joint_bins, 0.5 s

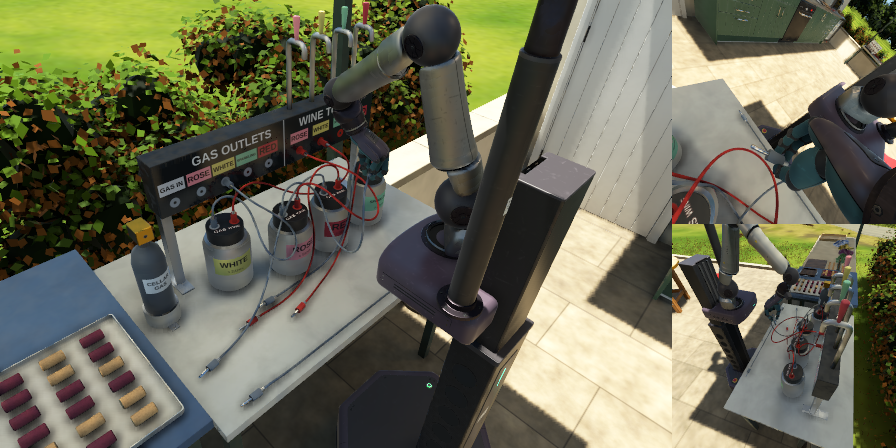R joints -34 21 -40 111 -5 79 153, 364 -56 348, 11 -1 -99, -91 -41 -10, 10, tips 15 34 124, 24 60 126, 5 57 125, -10 43 56, -22 41 51. Torso joints 770. Base. Camera -287 766 993, 53 -57 -62, -70 -71 5

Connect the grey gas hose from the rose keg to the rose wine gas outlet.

101 134 151 83 128 158 125 0 128 128 128 128 128 128 128 128 128 128 128 128 128 128 128 128 128 128 128
